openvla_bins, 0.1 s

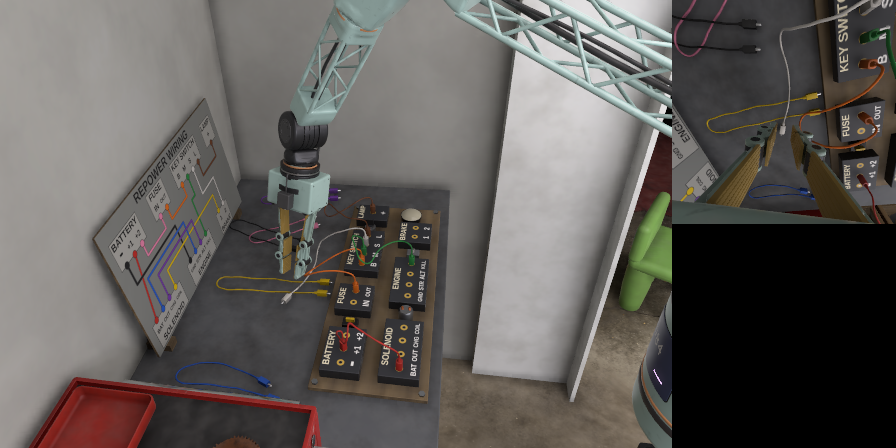R -105 100 1416, -10 90 42, 86 29 -43, 29. Base. Camera 1027, -6 -79 -61

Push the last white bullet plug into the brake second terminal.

128 131 131 127 131 130 42 128 128 128
